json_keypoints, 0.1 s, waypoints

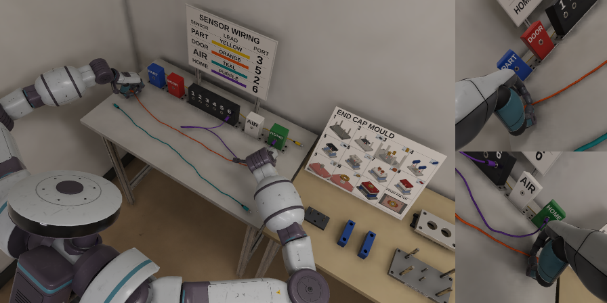R 815 -245 7, 6 -14 -99, 98 19 3, 0, tips 24 48 133, 27 68 135, 9 54 85. L 802 515 7, 6 13 -99, -98 20 -4, 0, tips 24 -47 132, 28 -68 135, 9 -54 86. Base. Camera 52 -507 1183, 51 31 -80, 57 -82 5
{"right": {"points": [807.6, -228.3, 125.2, 805.0, -247.1, 6.3, 824.6, -243.3, 6.9], "thumb": [23.7, 47.5, 133.0], "index": [27.4, 68.0, 135.4], "middle": [8.8, 53.6, 85.4]}, "left": {"points": [794.4, 499.7, 125.9, 792.4, 517.1, 6.7, 812.0, 513.2, 7.5], "thumb": [24.1, -47.1, 132.5], "index": [27.6, -68.0, 135.0], "middle": [8.7, -54.3, 85.7]}, "base": [0.0, 0.0, 0.000]}

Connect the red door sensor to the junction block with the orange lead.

{"right": {"points": [805.9, -225.3, 151.3, 804.4, -244.6, 32.5, 824.0, -240.9, 33.3], "thumb": [24.7, 50.6, 131.8], "index": [28.4, 64.1, 134.1], "middle": [8.8, 53.8, 82.7]}, "left": {"points": [794.3, 497.4, 152.7, 792.7, 515.3, 33.6, 812.3, 511.4, 34.4], "thumb": [24.1, -49.2, 131.2], "index": [27.6, -65.9, 133.7], "middle": [8.7, -55.3, 81.6]}, "base": [0.0, 0.4, 0.000]}
